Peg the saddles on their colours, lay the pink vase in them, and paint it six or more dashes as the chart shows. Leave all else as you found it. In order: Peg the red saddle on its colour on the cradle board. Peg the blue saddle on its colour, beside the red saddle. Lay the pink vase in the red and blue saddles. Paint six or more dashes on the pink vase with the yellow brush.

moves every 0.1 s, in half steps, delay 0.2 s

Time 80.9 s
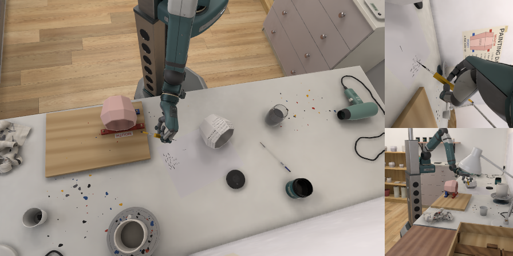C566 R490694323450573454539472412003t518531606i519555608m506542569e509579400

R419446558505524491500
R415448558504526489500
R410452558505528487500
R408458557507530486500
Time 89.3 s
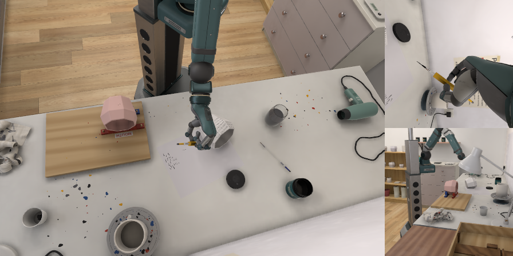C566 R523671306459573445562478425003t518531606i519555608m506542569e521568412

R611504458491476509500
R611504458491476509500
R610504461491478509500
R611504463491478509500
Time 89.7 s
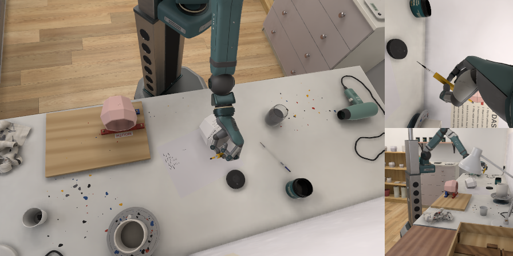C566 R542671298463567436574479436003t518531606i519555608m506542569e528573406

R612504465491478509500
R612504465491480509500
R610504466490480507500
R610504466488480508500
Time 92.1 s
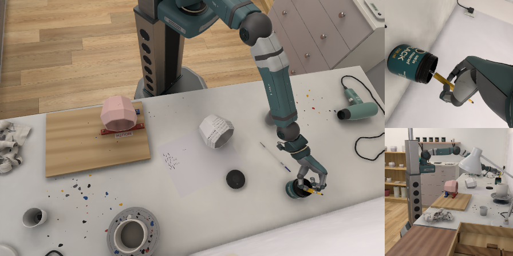C566 R629692275491540409598488485003t518531606i519555608m506542569e564625390

hold
R498482496
R494460492
R488438488500502500500
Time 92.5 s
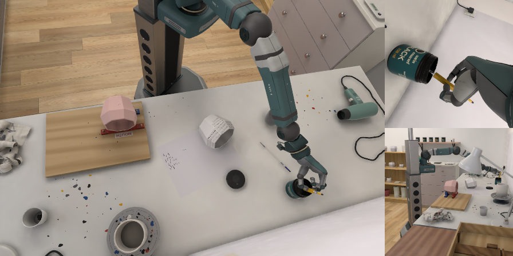C566 R629692275491540409598488485003t518531606i519555608m506542569e564625390

R478428486502504499500
R452430492504508498500
R425440500505510496500
R403454511506514495500
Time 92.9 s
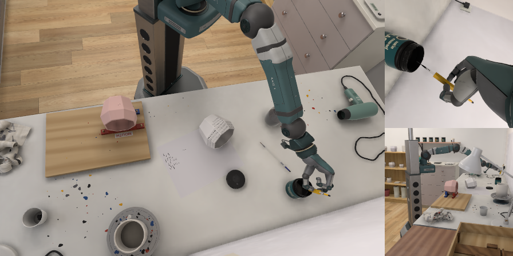C566 R625679273489540409598488483003t518531606i519555608m506542569e563618390

R392468516508516494500
R386478521509516491500
R385484524509518491500
R385492528507518492500
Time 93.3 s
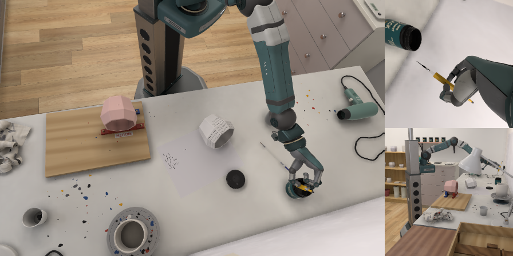C566 R606671275482545412595485473003t518531606i519555608m506542569e555601392

R385498533508518494500
R387502536507518492500
R387502538507518492500
R386504539507518492500
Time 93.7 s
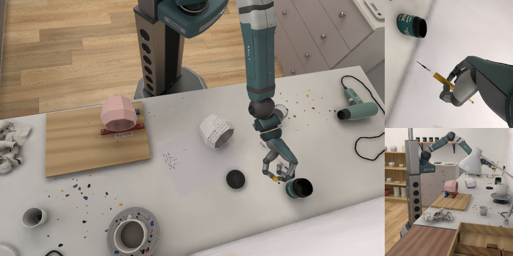C566 R583670282475551418590481461003t518531606i519555608m506542569e545589396

R386504539507520492500
R386508539507520492500
R388512540507520492500
R392522543506520490500
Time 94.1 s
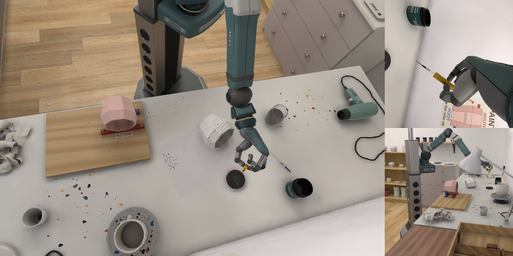C566 R560670290468556424583478449003t518531606i519555608m506542569e536580400

R394530543505522491500
R397540544505522491500
R400548545505520491500
R407558546505520491500
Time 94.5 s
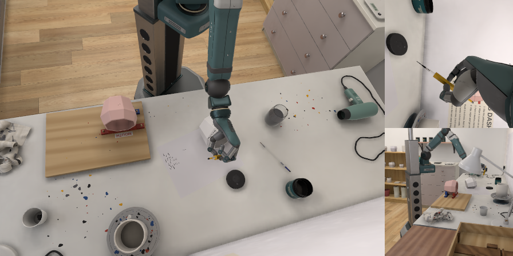C566 R541675298462561430575476438003t518531606i519555608m506542569e529576403

R412564548505520491500
R416568547505520491500
R419568548505520491500
R428562543504518494500
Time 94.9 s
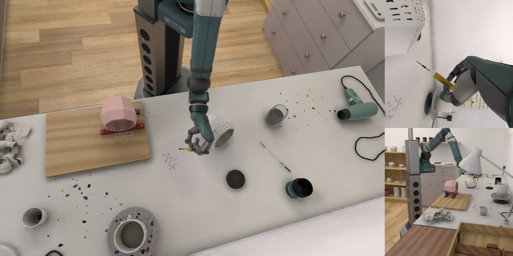C566 R522686307457566438564473428003t518531606i519555608m506542569e522578400

R438554538502516495500
R458548524501510497500
R475544512502506499500
R482536500502504499500
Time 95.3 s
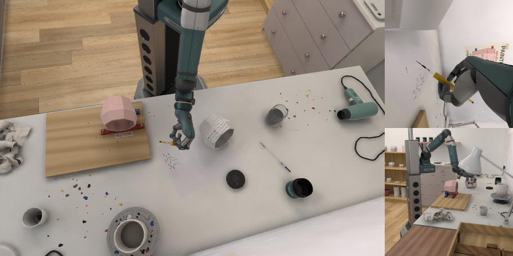C566 R507699316454570445553472420003t518531606i519555608m506542569e515584395

R481526493500504500500
R481514493500504500500
R481506498500504500500
R481498498500504500500
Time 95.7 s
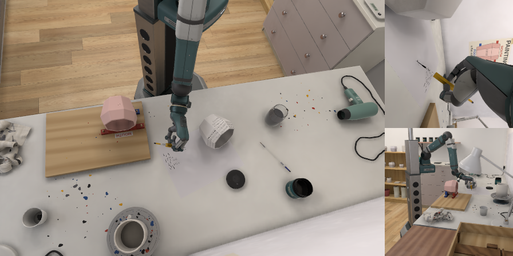C566 R502707317452570448549472418003t518531606i519555608m506542569e513590391

R484496499
R495490503
R508482507
R506470508
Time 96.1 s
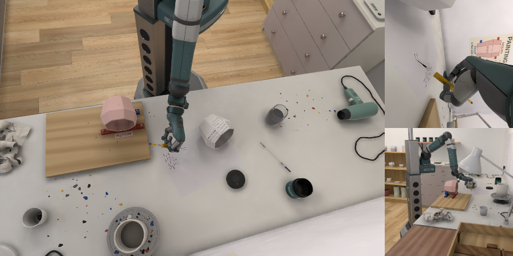C566 R499707316451571449547472416003t518531606i519555608m506542569e511591390

R494462510500502500500
R467458515503508496500
R446456526504514494500
R428452534505520491500
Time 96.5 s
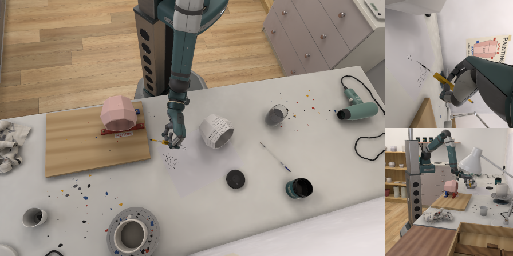C566 R499701318451571449547472416003t518531606i519555608m506542569e511586394

R416448542504524489500
R411444545504526489500
R409444546506526490500
R408444548506526490500
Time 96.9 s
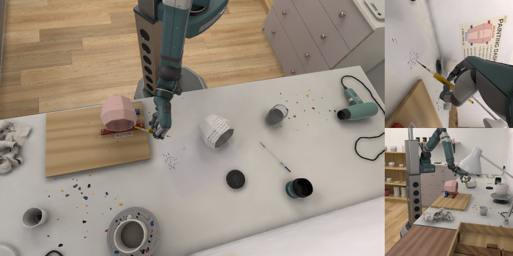C566 R484691326449576458532472410003t518531606i519555608m506542569e506576403

R408442548504526489500
R409442550504528489500
R409444550504528489500
R406448554504528489500
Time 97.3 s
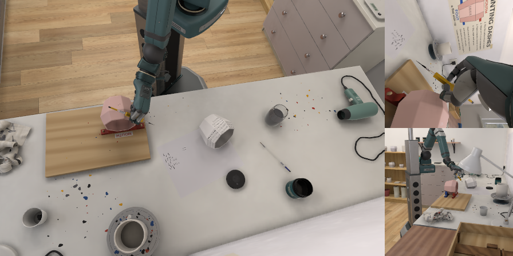C566 R466679335449581470513473405003t518531606i519555608m506542569e502567417

R405456556503530488500
R408472557503532483500
R409488556502532481500
R418500552503530483500
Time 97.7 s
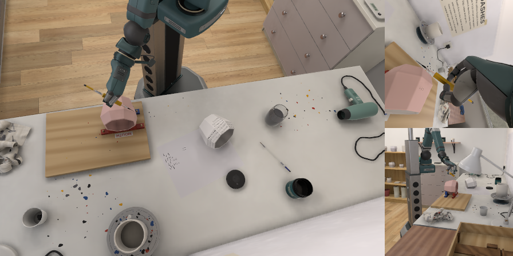C566 R447670346452586483491475404003t518531606i519555608m506542569e500561429

R433508545502526486500
R455520530502518490500
R474530519502510495500
R488522508
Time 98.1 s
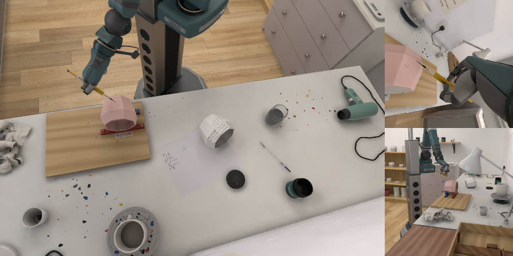C566 R433670356460591493469479407003t518531606i519555608m506542569e497561433

hold
hold
hold
hold
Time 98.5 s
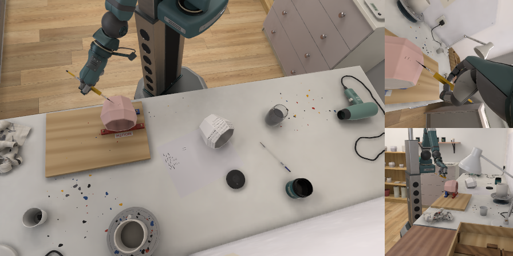C566 R431674357461592494467480408003t518531606i519555608m506542569e494562431

R505502502
R508506503
R505512502
R497516499
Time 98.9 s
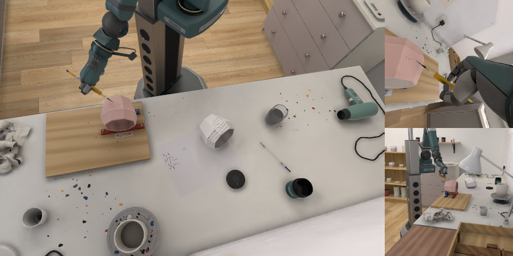C566 R431674357461592494467480408003t518531606i519555608m506542569e494562431

R496512500
hold
R502500495500500500500
R501498488
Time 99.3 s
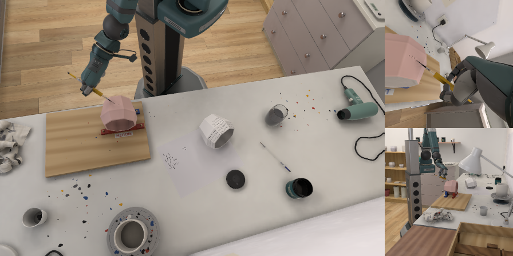C566 R431677357461592494467480408003t518531606i519555608m506542569e493563430

R501498488500498500500
R502496495
R504490500
R505486502
